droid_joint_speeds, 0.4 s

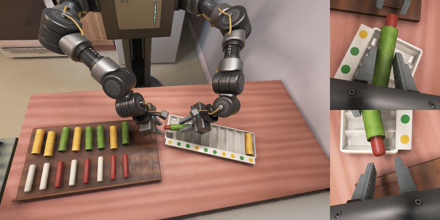R joints 107 6 -121 64 -36 34 -93, 673 5 81, 9 49 -87, 99 -17 0, 31. L joints 107 12 -134 54 -26 60 -115, 685 101 91, -10 -56 -82, -99 17 0, 27. Torso joints 654. Base. Camera 932 -93 725, -46 19 -87, 21 97 10

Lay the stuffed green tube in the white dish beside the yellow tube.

[-0.04, -0.13, -0.05, -0.26, 0.01, 0.14, -0.03, 0.72, 0.00, 0.00, 0.00, 0.00, 0.00, 0.00, 0.00, 0.79, 0.000, 0.000, 0.000, 0.000]
